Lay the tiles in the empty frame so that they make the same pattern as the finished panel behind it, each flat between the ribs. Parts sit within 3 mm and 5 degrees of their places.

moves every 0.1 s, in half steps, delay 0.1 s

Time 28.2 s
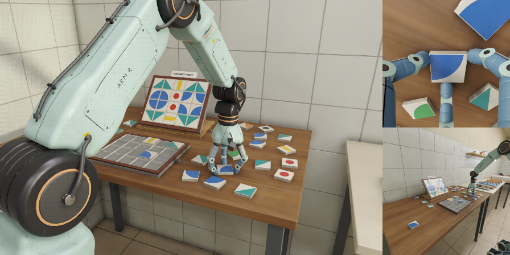C522 R530611452499600501412499547052t500468647i533519647m473516647e492492398

Rt500506498i492495498m506496497
R503510500i493496498
Ri492495498
hold
hold
R500490503
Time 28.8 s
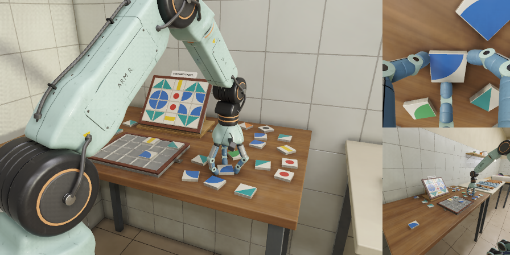C522 R530611452500600501412499547050t500468646i532519646m474515646e492492398

R492472503
R463454510500508500500t500506498i494495498
R426450521500518500500
R400468530500524500500
R386488535498528501500
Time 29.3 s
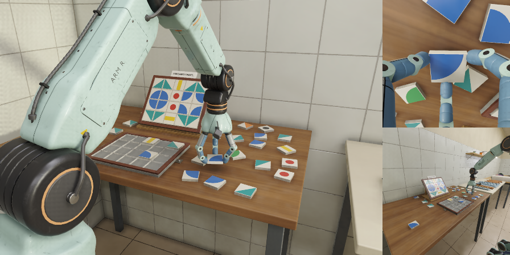C522 R520602455500600501416499555050t500468646i532519646m474515646e486486395

R380498537498530501500
R379500536498530501500
R382500533498528501500
R396500531500526500500
R422502523501520502500
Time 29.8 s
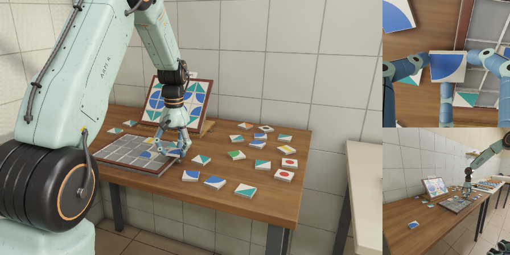C522 R487602465501600500434501575050t500468646i532519646m474515646e473483399

R455502514500512503500
R479500506
R492500503
hold
R498500501
